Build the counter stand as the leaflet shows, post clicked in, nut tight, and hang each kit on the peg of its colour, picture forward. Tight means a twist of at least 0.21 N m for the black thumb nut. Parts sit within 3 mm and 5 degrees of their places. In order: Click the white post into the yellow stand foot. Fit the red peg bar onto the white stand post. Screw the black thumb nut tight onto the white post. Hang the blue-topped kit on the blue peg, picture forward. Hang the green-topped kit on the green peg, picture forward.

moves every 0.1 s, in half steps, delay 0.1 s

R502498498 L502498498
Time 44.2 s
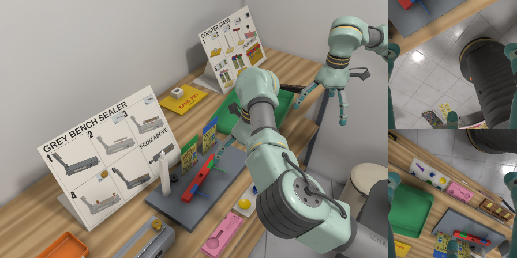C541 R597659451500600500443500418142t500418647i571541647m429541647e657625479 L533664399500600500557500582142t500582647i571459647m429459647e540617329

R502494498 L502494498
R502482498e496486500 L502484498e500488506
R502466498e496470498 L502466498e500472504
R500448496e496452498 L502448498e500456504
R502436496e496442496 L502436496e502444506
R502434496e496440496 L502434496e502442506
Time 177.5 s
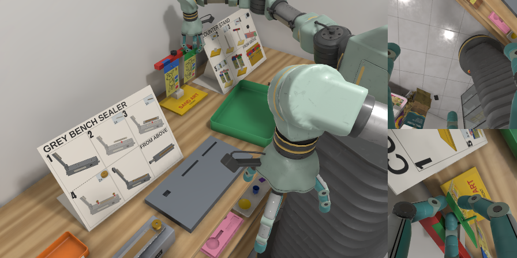C541 R496672572508599513488514402018t500484647i514509646m484508647e561611549 L535624334500600500449500586142t500582647i571459647m429459647e600578310

Rt500505500i497498500m505499500
Rm506498499
Rt500505500i497498500m506497499
Rt500503500i496498500m504498499
Rt500501500i499499500
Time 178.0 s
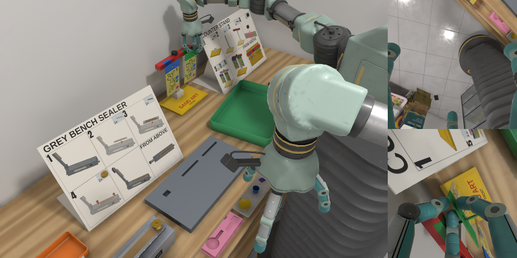C541 R496672572508599513488514402010t500488647i512507646m489506647e561611549 L534624334500600500449500586142t500582647i571459647m429459647e600578310

Rt500504498i495497497m505497497
Rt500508496i491494495m510494495
Rt500510495i489493493m512493493
Rt500508496m510495494
hold
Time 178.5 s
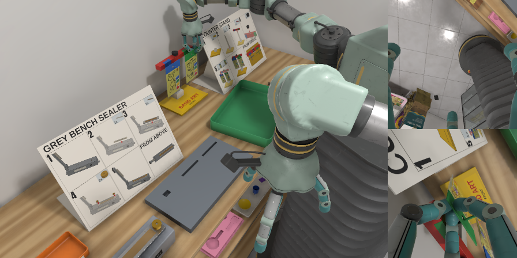C541 R496672572508599513488514402001t500492645i509505645m494503645e561611549 L535624334500600500449500586142t500582647i571459647m429459647e600578310

Ri490494494
Rm509496495
hold
hold
hold
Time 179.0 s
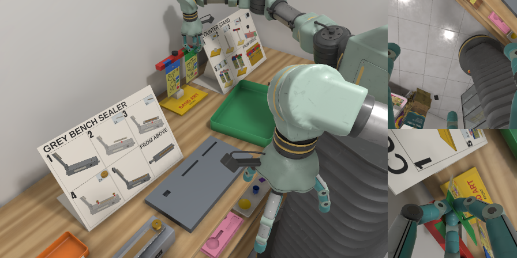C541 R496672572508599513488514402000t500492645i509505645m494503645e561611549 L535624334500600500449500586142t500582647i571459647m429459647e600578310

R504496500498500500500
R502496500494498506500
R502496498493496510500t500505498i492496496m507497496
Rt500502499i497499499m502499499
R504498498496498506500t500499500i501500500m499500500
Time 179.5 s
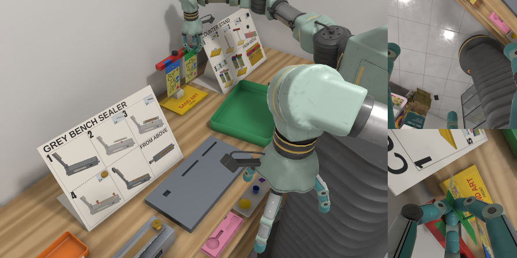C541 R496672572505599511489511401001t500492645i509505645m494503645e562611550 L534624334500600500449500586142t500582647i571459647m429459647e600578310

Rt500498500i502501500m498501500
Rt500497500i503501500m497502500
Rt500496500i503502500m497502500
hold
Rt500497500i501501500m497502500
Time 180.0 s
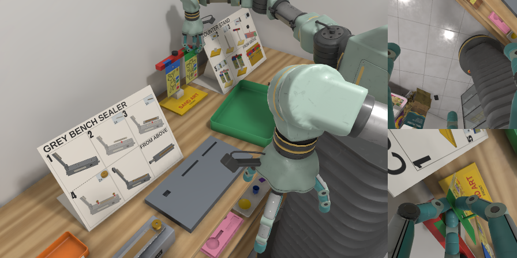C541 R496673572503600509490510401009t500488646i512507646m490505645e563611551 L534624333500600500449500586142t500582647i571459647m429459647e600578310

Rm497502501
Rm497502501
Rm497502501
hold
hold
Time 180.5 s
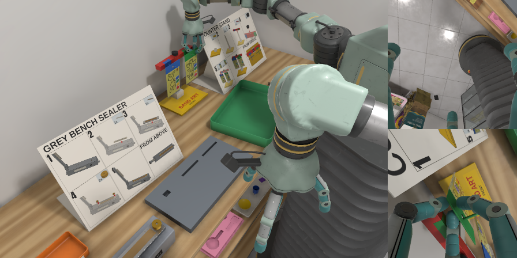C541 R496672572503600509490510401013t500486646i513507646m488507645e564611551 L535624334500600500449500586142t500582647i571459647m429459647e600578310

hold
Rm498500501
hold
hold
Rm498499500
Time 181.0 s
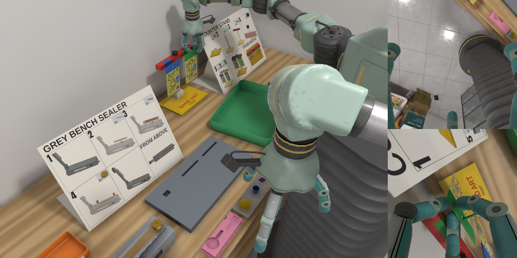C541 R496672572503600509490510401013t500486646i513507646m488508646e564611551 L535624334500600500449500586142t500582647i571459647m429459647e600578310

hold
hold
R502496500
Rm497499501
hold
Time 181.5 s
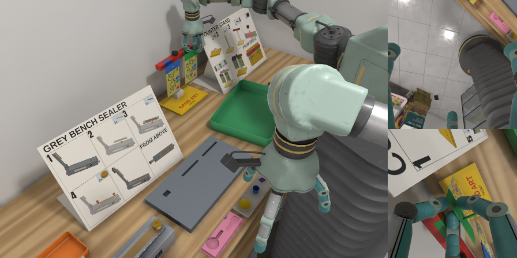C541 R496672572503600509490510401013t500486646i513507646m488507645e563611551 L535624334500600500449500586142t500582647i571459647m429459647e600578310

hold
R504488500
R502478500
R504462500e494504498
R504450498t500497500i502501500m499502500e494496496
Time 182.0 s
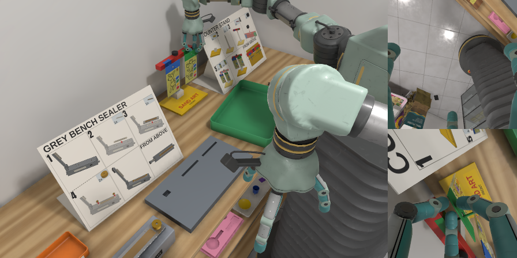C541 R496670572503599509490510401014t500486646i513508646m486506646e563611551 L534624334500600500449500586142t500582647i571459647m429459647e600578310

R511438489t500496501i502501501e502490500
R523432481t500496501i503502501m498503500e512480503
R538436466t500495501i504502501m497503501e529478510
R551446451t500497500e547482515
R559456442t500495500i505503500m495503500
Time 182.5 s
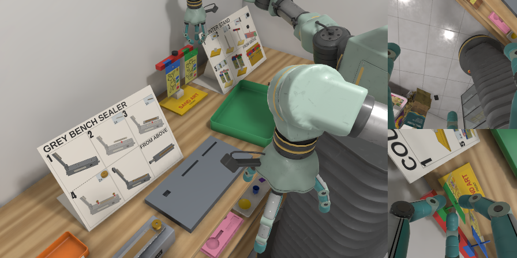C541 R500659569503599510490510401022t500480647i516509647m483509646e566608551 L534624333500600500449500586142t500582647i571459647m429459647e600578310

R562462438t500498500i502501500m498501500
R559468444t500495500i504502500m496502500
R549472453t500497500i503502500m497502500
R534480468
hold
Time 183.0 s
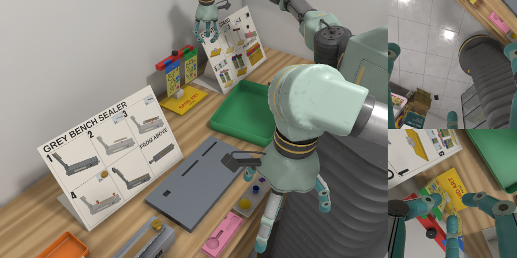C541 R511651557503599510489510401034t500475646i521512647m479512646e579604555 L535624333500600500449500586142t500582647i571459647m429459647e600578310

hold
hold
hold
hold
hold
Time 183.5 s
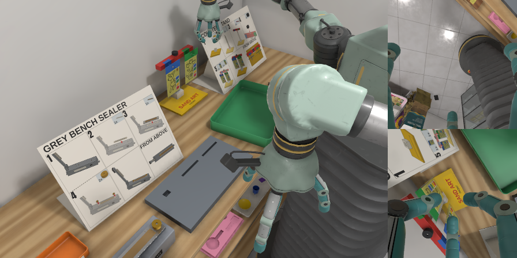C541 R512651556503600509489510401035t500475646i522513647m478513646e580604555 L534624334500600500449500586142t500582647i571459647m429459647e600578310

hold
hold
hold
hold
hold
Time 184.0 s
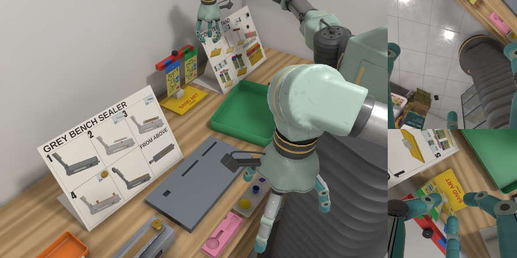C541 R512651556503600509489510401035t500475646i522513647m478513646e580604555 L535624334500600500449500586142t500582647i571459647m429459647e600578310

done
